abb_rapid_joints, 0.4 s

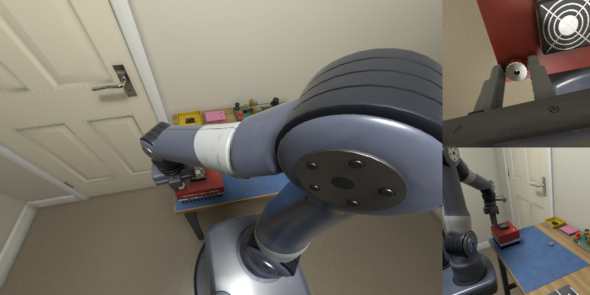R joints -48 10 110 0 60 -137, 271 230 108, 1 0 -100, 8 -100 0, 31. Torso joints 408. Base. Camera 13 141 624, 60 -10 -80, -17 -99 0
MoveAbsJ [-47.6,10.0,109.9,-0.3,59.8,-136.6], vmax, fine, tool0;
g_MoveTo 31.3;
Set_torso [408.2];
Set_base [0.0,0.0,0.0];

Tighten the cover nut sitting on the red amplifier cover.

MoveAbsJ [-47.8,10.1,109.8,-0.6,60.1,-167.0], vmax, fine, tool0;
g_MoveTo 19.3;
